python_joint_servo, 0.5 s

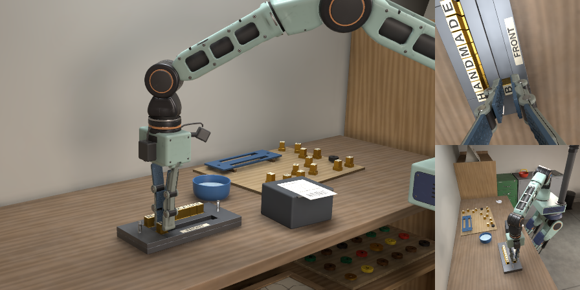R joints -61 60 -17 63 17 60 133, 423 509 852, 0 0 -100, -100 -1 0, 14. Torso joints 354. Base. Camera -522 1166 1298, 74 -62 -25, -64 -77 2
arm.servo_j([-1.067, 1.048, -0.299, 1.091, 0.295, 1.039, 2.321])
arm.gripper.move(0.014)
torso.move(0.354)
base.move(0.000, 0.000, 0.000)

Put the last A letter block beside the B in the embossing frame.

arm.servo_j([-1.067, 1.049, -0.299, 1.092, 0.296, 1.037, 2.321])
arm.gripper.move(0.028)
